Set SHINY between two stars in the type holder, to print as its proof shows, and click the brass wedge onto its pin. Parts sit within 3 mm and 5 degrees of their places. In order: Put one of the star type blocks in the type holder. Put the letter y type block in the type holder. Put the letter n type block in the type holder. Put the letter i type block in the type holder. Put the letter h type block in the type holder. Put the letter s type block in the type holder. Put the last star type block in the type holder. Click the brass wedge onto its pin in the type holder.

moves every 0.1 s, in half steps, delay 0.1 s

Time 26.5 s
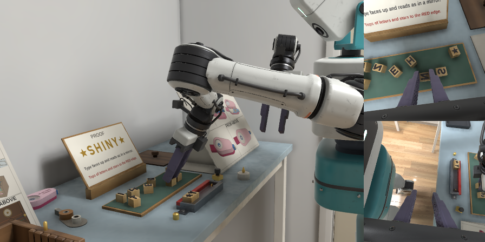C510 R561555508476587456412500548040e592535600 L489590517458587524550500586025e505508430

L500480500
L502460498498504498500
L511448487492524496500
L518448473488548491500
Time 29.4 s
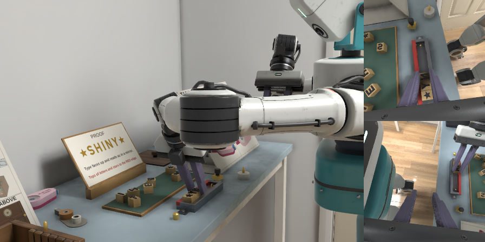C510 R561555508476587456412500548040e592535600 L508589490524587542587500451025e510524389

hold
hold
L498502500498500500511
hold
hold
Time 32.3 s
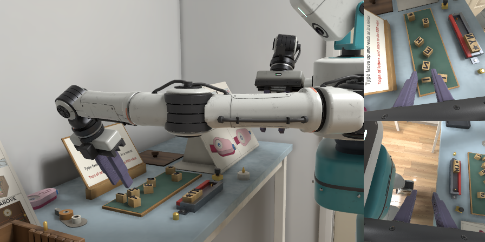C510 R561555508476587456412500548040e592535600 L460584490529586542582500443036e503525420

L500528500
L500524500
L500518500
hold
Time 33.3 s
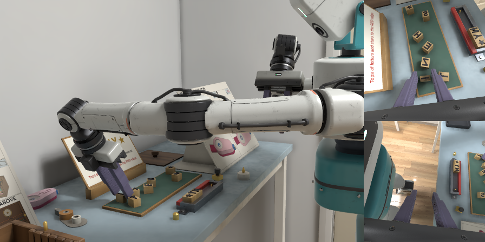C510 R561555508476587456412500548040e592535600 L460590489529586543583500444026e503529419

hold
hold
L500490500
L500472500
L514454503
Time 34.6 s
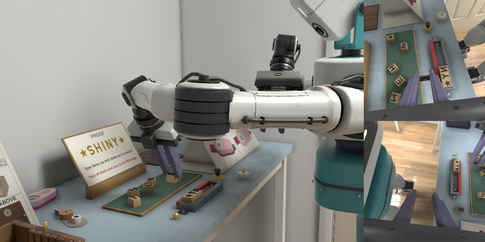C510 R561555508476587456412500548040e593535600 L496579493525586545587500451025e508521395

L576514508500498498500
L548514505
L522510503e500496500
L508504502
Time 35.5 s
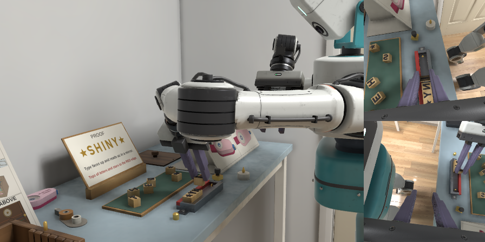C510 R561555508476587456412500548040e593535600 L511582495525586545588500452025e509521391

L500526500
L500522500
L500516500
L500512500
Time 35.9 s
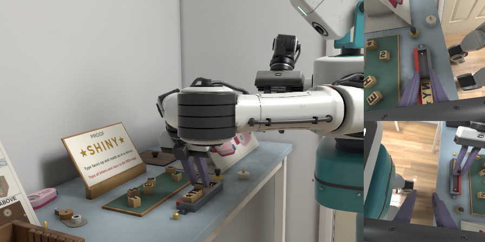C510 R561555508476587456412500548040e593535600 L511587495524586545588500453025e509523391

L498510498
L498510496
hold
hold
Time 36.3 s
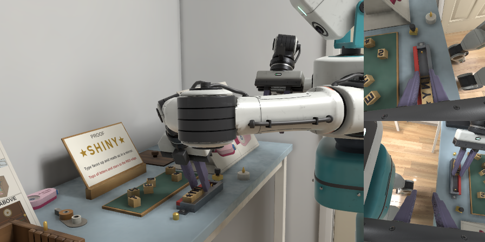C510 R561555508476587456412500548040e593535600 L511589495524586545588500453025e509524391

hold
L500502500500500500511
hold
hold
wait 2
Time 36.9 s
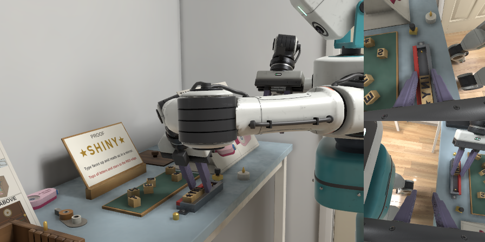C510 R561555508476587456412500548040e593535600 L511590494524586546588500453036e509524390

hold
L500496500
L500484500
L496468502500498500500
L483450509498490500500
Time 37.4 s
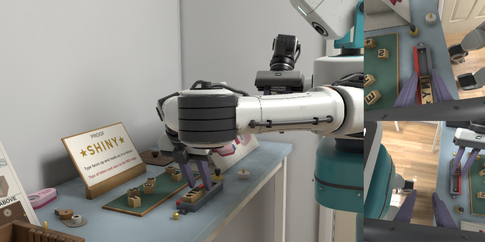C510 R561555508476587456412500548040e593535600 L511587494524586546588500453036e509523390

L465444522498482502500
L442464539498468502500
L421490551496456500500e485478547
L411502557498452500500e485482553
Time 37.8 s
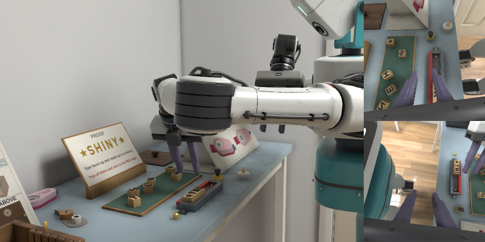C510 R561555508476587456412500548040e593535600 L501579501515587548595500470036e508519394

L411502557502452502500e487488551
L417508553504458502500e489494547
L425512548504466500500
L444514535504478500500
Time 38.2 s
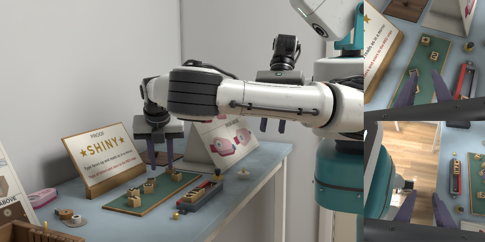C510 R561555508476587456412500548040e592535600 L482580513499586550600500503036e505516406

L465516520502490502500
L481510511
L492506506
hold
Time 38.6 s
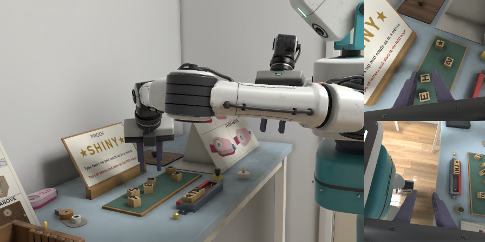C510 R561555508476587456412500548040e592535600 L475582517495586551599500510036e504518412

hold
L500500498500498500500
hold
hold
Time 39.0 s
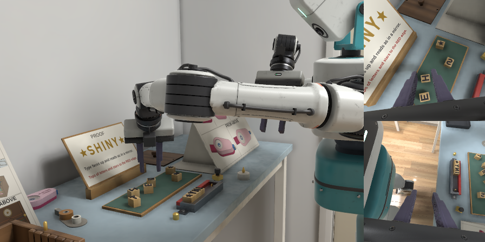C510 R561555508476587456412500548040e592535600 L475582517495586551599500511036e504518412

L500510500
L500522500
L502528500
L502528500
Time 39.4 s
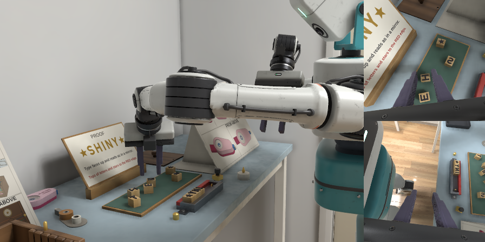C510 R561555508476587456412500548040e592535600 L475586517495586551599500511036e504519412

L500524500
L500518500
hold
hold
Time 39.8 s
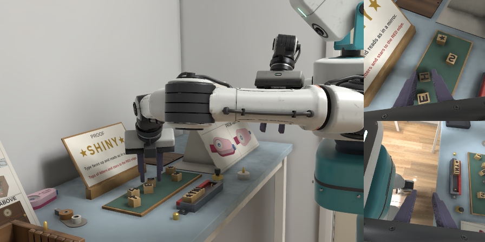C510 R561555508476587456412500548040e592535600 L476590517495586551599500511036e503521412

L500500500
hold
L500500500500500500464
hold
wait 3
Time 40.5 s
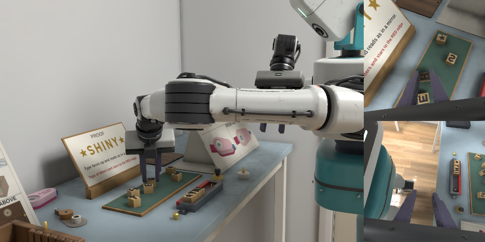C510 R561555508476587456412500548040e592535600 L476590517495586551599500511025e503521412

hold
L500498500
L500486500
L502468500500502500500
L514448493500508500500
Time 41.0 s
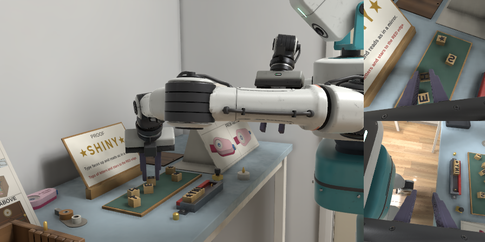C510 R561555508476587456412500548040e592535600 L476588517495586551599500511025e503521412

L533440482498518500500
L562460468496532500500
L585486457496544500500e508494460
L593502451498550498500e508506458
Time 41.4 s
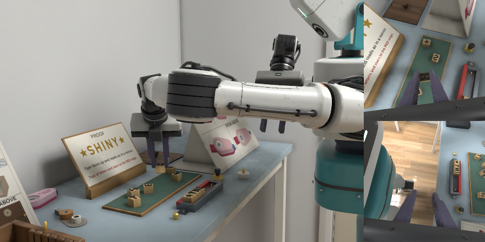C510 R561555508476587456412500548040e592535600 L486578512503587550600501493025e505517407

L593504451500550498500e508514460
L589508455502544498500e510512461
L581514459502536498500
L560516469502524496500
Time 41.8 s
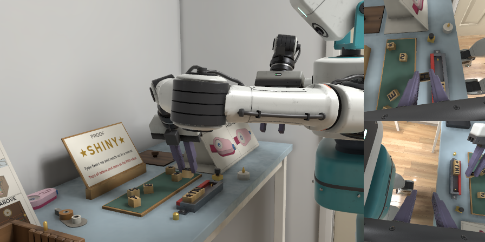C510 R561555508476587456412500548040e593535600 L505579502520586547591501460025e507519398

L537514482500512498500
L521510491
L508506496
hold
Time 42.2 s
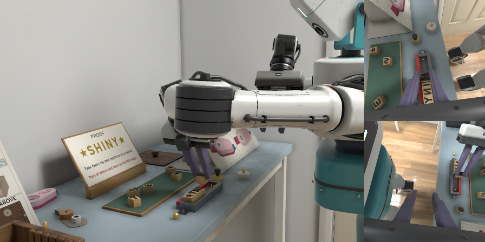C510 R561555508476587456412500548040e592535600 L513582498524586545588500452025e508521393

hold
hold
L502512500
L502524500500500498500
L500524500
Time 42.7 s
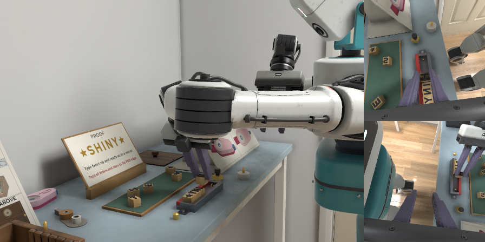C510 R561555508476587456412500548040e592535600 L513583498524586545588500452025e508521393

L500520500
L500516500
L500512500
L498510498
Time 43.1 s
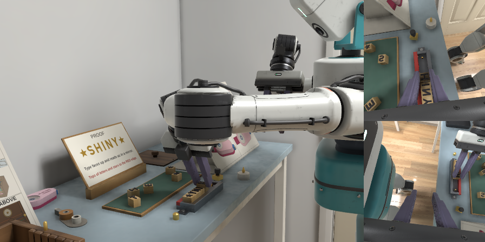C510 R561555508476587456412500548040e592535600 L513588498525586545588499452025e508523394

L498510496
hold
hold
hold
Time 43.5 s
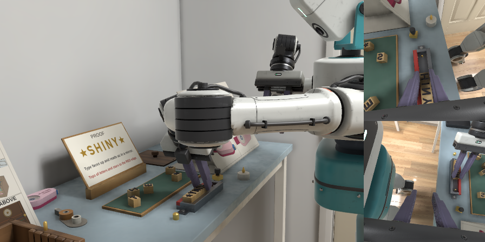C510 R561555508476587456412500548040e592535600 L512589497525586545588500452025e508524393

L500500500500500500511
hold
hold
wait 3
L500492500
